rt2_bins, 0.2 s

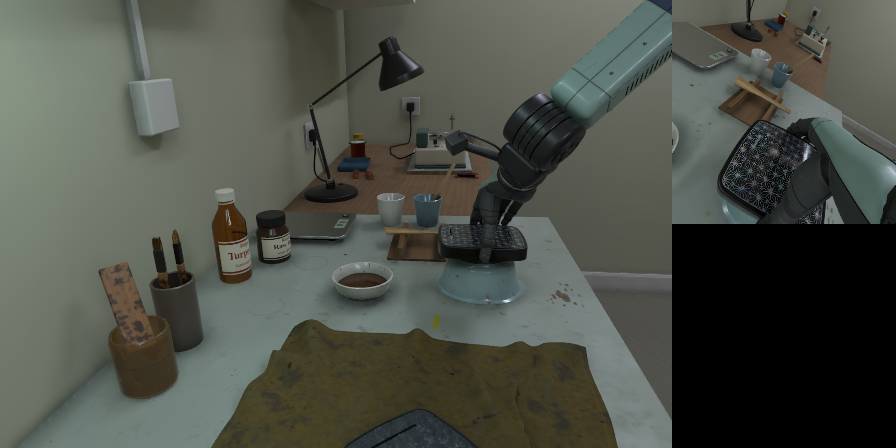R 464 75 84, 17 13 -98, 73 -68 3, 96, tips 15 -19 119, 21 112 121, 5 111 123, -12 110 120, -29 106 101. Camera -38 663 384, 80 -49 -33, -54 -84 -6

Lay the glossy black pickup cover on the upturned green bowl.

0 128 128 127 128 128 128 0 128 128 128 128 128 128 128 128 128 128 128 128 128 129 128
